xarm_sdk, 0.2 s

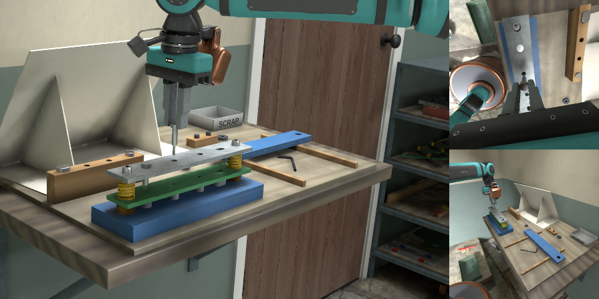R 360 498 185, 0 0 -100, 87 50 0, 17. Base. Camera -734 896 493, 87 -39 -29, -39 -92 7
arm.set_servo_cartesian([360.2, 498.4, 185.3, 179.8, 0.0, 119.7])
arm.set_gripper_position(129)
base.move(0.0, 0.0, 0.0)

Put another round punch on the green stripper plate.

arm.set_servo_cartesian([359.9, 497.8, 182.0, 179.8, 0.0, 119.7])
arm.set_gripper_position(0)
base.move(-0.1, -0.1, 0.0)
